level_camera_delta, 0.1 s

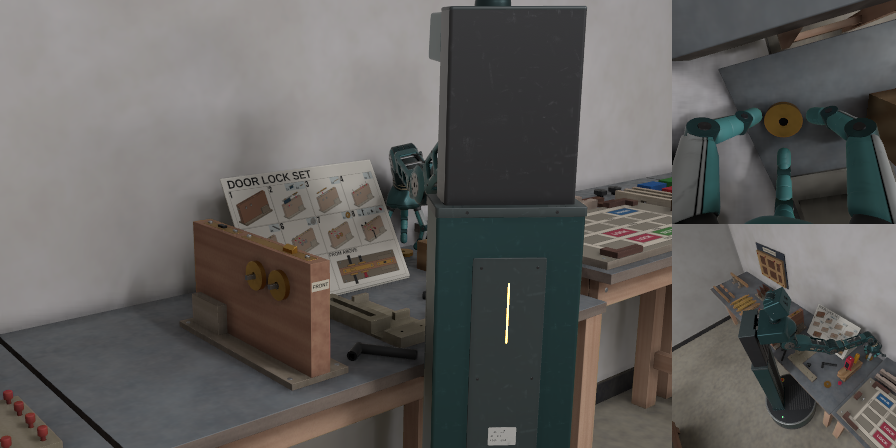R 174 558 2142, 0 100 -1, -10 -1 -99, 61, tips 0 -38 152, 34 19 153, -34 19 152. Base. Camera 592, 0 23 97, 100 0 0

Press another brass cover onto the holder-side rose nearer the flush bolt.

R500510500500500500491t500504500i495497500m504498500 B500500500
